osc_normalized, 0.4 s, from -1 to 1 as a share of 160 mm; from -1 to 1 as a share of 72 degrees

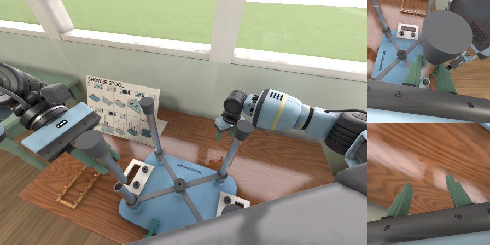R 520 -304 110, 0 -2 -100, -10 99 -2, 60. L 346 102 375, -50 -58 -64, -76 65 0, 24. Base. Camera 171 -19 653, 65 -16 -74, -24 -97 0

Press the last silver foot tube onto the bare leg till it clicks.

[0.000, 0.000, 0.000, 0.000, 0.000, 0.000, -0.08, -0.011, 0.054, -0.023, 0.001, 0.006, 0.000, 1.00, 0.000, 0.000, 0.000]
